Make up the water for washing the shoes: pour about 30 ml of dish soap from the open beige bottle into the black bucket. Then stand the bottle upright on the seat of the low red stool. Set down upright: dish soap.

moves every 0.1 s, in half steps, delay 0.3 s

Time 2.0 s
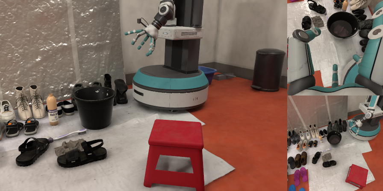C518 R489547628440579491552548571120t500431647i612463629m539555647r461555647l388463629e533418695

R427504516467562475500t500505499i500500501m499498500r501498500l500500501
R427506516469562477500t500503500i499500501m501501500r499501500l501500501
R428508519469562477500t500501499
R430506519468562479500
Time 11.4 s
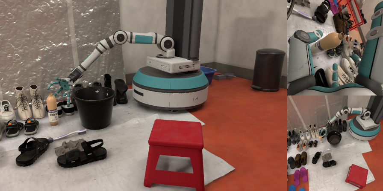C518 R353626643465536413407501537110t500437647i613463629m537551647r463551647l387463629e452542717

R485532456t500511500m493491500r507491500
R489528465t500511500m493490500r507490500
R491522476t500511500m493490500r507490500
R493514486t500511500m493490500r507490500
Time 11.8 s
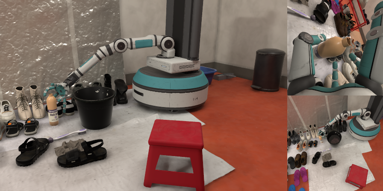C518 R350632632466536413407500537086t500450647i613463629m531542647r469542647l387463629e452556712

Rt500511500m493490500r507490500
Rt500505498i499500501m497496498r503496498l501500501
Rt500516492i495502505m492490494r509487493l505502505
R495506498t500527485i494502505m487482489r515479488l506502505
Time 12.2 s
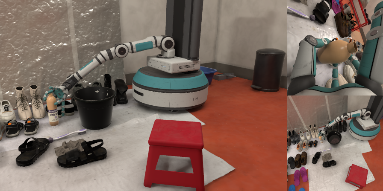C518 R349635628466536413407500537062t500462647i613463629m523531647r477533648l387463629e453565710

Rt500529484i494502505m486481489r515477487l506502505
Rt500529485i494502505m487480490r514476488l506502505
Rt500528486i494502505m488480490l506502505
Ri494502505r513476489l506502505
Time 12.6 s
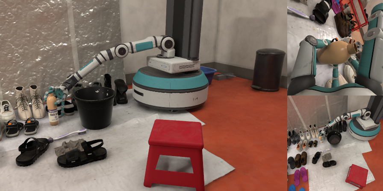C518 R349635628465536413407500537055t500465645i609465633m519528645r480531646l391465633e453565710

Ri494502504l506502504
Ri495502503m489479491r512476489l505501503
hold
Ri495501503m490479491r512475489l505501503
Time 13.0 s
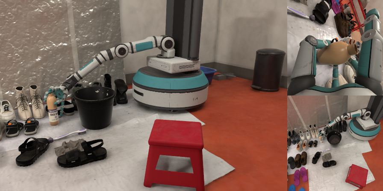C518 R349635628465536413407500537054t500466645i602467638m518528645r480531645l398467638e453565710

Ri494502503l505502503
R496502500
R494484499
R492460499i496501502r511475488l503501501
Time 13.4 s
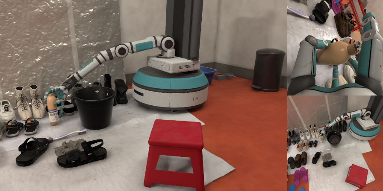C518 R349635628465536413407500537053t500466645i597469641m518528645r480530646l403468641e453565710

R490434498
R490420498501500498500
R487406499m492479491l503501501
R489398500
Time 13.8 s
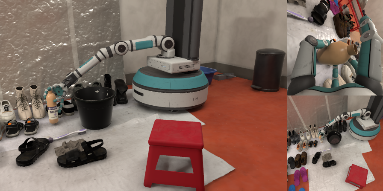C518 R348628628465536413407500537053t500465645i591471644m518528645r479530646l408470644e453560709

R489396500501502498500
R487396499
R488396497496504489500
R494396499494508480500
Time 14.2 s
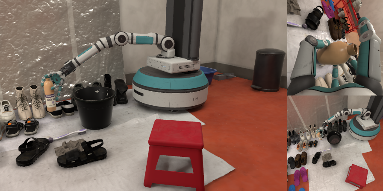C518 R347606628465536414407500537053t500465645i589471645m518528645r479530646l410471645e453543710

R518404499492512473500m493479491r512475488
R545420498490514469500
R574458496489514471500
R596494496489514471500m493479491r511474488
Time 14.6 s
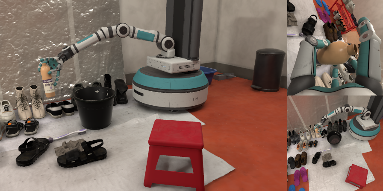C518 R346583628465538414410511542053t500465645i589471645m518527645r479530646l411471645e456529711

R604514498487514470500
R606518499487512470500
R606522499486512472500
R606522497486512472500
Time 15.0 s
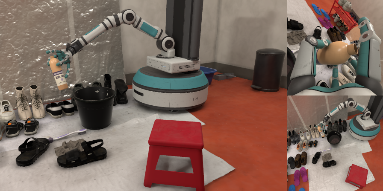C518 R364575627463538415420534550053t500465645i589471645m519527645r479530646l411471645e467506711

R605522496484512471500
R605520496484512473500m493479491r510474487
R604520498484510473500
R604520498484510473500
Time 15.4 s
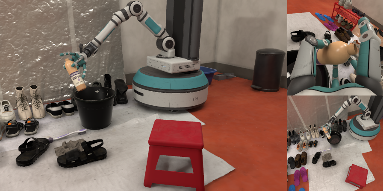C518 R388578627462536415435555552053t500465645i589471645m519527645r480530646l411471645e478493711

R606520497482510472500r509473488
R602520497481510474500
R576522496479510473500
R547524492477508472500m493481492r508473488
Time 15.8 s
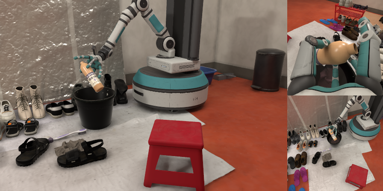C518 R412582627461533414453573549053t500465645i589471645m519526645r480530646l411471645e488485711

R523530493477508472500
R508534492475508472500
R501534492473506473500
R501534494474506475500t500529485r507472488
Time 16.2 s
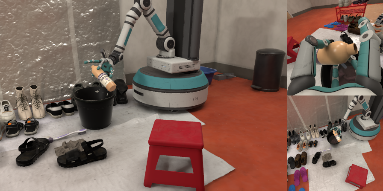C518 R427586625461527412472588539053t500465645i589471645m520526645r480530646l411471645e493483708

R500530496477506477500
R500524496480504480500
R499520497481502483500
R499516497484502486500
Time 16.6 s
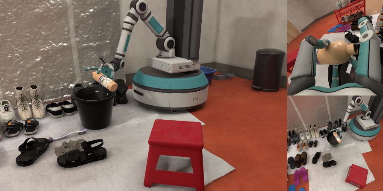C518 R428593624460518410492597523053t500465645i589471645m520526645r480530646l411471645e486490703

R498512499488502488500m486481489r515478488
R500510500491502490500
hold
R498504499496500498500
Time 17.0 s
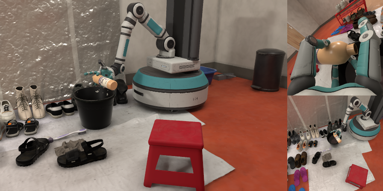C518 R428596623460511409504599510053t500465645i589471645m520526645r480530646l411471645e481496700

hold
hold
hold
hold
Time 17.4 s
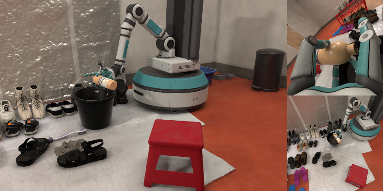C518 R428597623460509409507599507053t500466645i589471645m519527645r482531646l411471645e480497699

R500502500
hold
R500502500
hold
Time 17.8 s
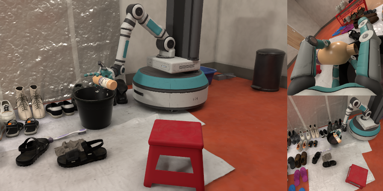C518 R428597623460509409507599507053t500466645i589471645m519527645r482531645l411471645e480498699

hold
hold
hold
hold
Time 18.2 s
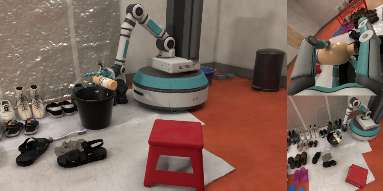C518 R428597623460509409507599507053t500466645i589471645m519527645r482531645l411471645e480498699

hold
hold
R499492502511498509500
R498480504524496519500
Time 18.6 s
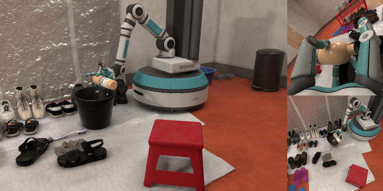C518 R428597623460509409507599507053t500466645i589471645m519527645r482531645l411471645e480498699

R498472505527496523500
R498472505524494524500
R498472505524492524500
R498470504524492524500
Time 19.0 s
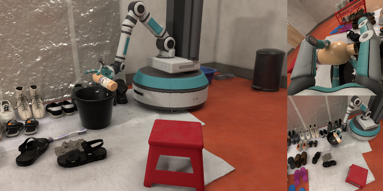C518 R428594624460516410497598519053t500466645i589471645m519527645r482531645l411471645e483493701

R509462491522490525500
R521456472521486522500
R535452456519482522500
R541450446516480523500
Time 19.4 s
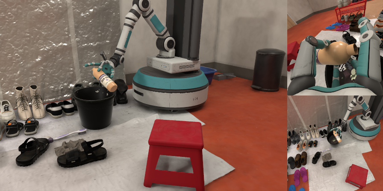C518 R428587624461525411476590536053t500466645i589471645m519527645r483532645l411471645e490485706

R546454441516480523500
R549460439516478523500
R553468436514478524500
R552476433511478525500
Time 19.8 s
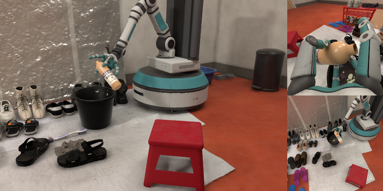C518 R437576614468532411455577544053t500466645i589471645m519527645r483532645l411471645e501478709

R555486430511478525500
R558494429511476525500
R559498426509476524500
R560500424507476523500
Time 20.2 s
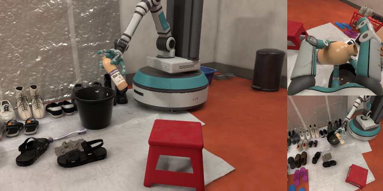C518 R449570599476537410433561543053t500466645i589471645m519527645r483531645l411471645e509475708

R560500424505476524500
R560502424505476524500
R563502421505476524500
R564502419503476523500
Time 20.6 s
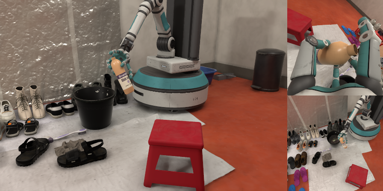C518 R463569582485539409416543533052t500466645i589471645m518527645r482531645l411471645e512476702

R564500419501476522500
R563500421499476522500
R563500421499476522500
R563500421498478519500
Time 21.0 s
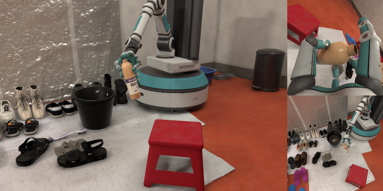C518 R478569564494540409405525517052t500466645i589471645m518528645r482531645l411471645e514480693

R563500421497480516500
R563500421498480514500
R564500419498482510500
R564500419498484504500
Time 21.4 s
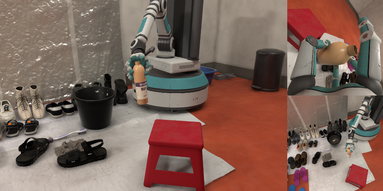C518 R493569546504540408400509500052t500466645i589471645m518528645r482531645l411471645e517486683

R563502421499486502500
R562500420498488499500
R562500420498488499500
R561502422498488499500
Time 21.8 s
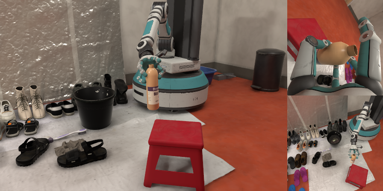C518 R508569528513539409401502487052t500466645i589471645m517528645r482531645l411471645e520495673

R556508428498488499500
R547516438498490499500
R536528453501494498500
R526536466
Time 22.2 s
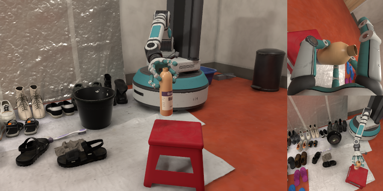C518 R523570511522539411403502477052t500466645i589471645m517528645r482531645l411471645e523508662

R513536480498500499500
R504530491
R500518500
R499506502
